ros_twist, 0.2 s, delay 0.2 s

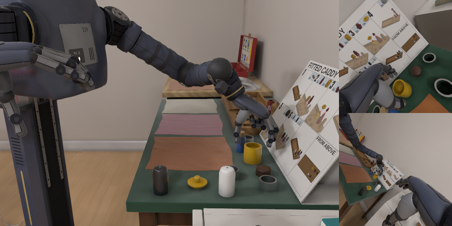R 359 -342 1032, 29 41 -87, 50 71 50, 96, tips 15 -12 123, 21 106 124, 4 106 125, -13 107 122, -28 104 102. L 579 157 817, -1 0 -100, -99 -16 1, 71, tips 15 -4 125, 24 -90 125, 6 -90 125, -10 -40 66, -21 -39 60. Base. Camera 715 -664 1150, -42 86 -29, 90 43 -3

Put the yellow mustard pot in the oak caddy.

right_twist: {linear: {x: 0.000, y: 0.000, z: 0.000}, angular: {x: 0.00, y: 0.00, z: 0.00}}
right_gripper: {position: 0.096}
right_thumb: {thumb_x: 0.000, thumb_y: 0.000, thumb_z: 0.000}
right_index: {index_x: 0.000, index_y: 0.000, index_z: 0.000}
right_middle: {middle_x: 0.000, middle_y: 0.000, middle_z: 0.000}
right_ring: {ring_x: 0.000, ring_y: 0.000, ring_z: 0.000}
right_little: {little_x: 0.000, little_y: 0.000, little_z: 0.000}
left_twist: {linear: {x: -0.003, y: -0.001, z: -0.022}, angular: {x: 0.00, y: 0.00, z: 0.00}}
left_gripper: {position: 0.071}
left_thumb: {thumb_x: 0.000, thumb_y: 0.000, thumb_z: 0.000}
left_index: {index_x: 0.000, index_y: 0.000, index_z: 0.000}
left_middle: {middle_x: 0.000, middle_y: 0.000, middle_z: 0.000}
left_ring: {ring_x: 0.000, ring_y: 0.000, ring_z: 0.000}
left_little: {little_x: 0.000, little_y: 0.000, little_z: 0.000}
cmd_vel: {linear: {x: 0.000, y: 0.000}, angular: {z: 0.00}}
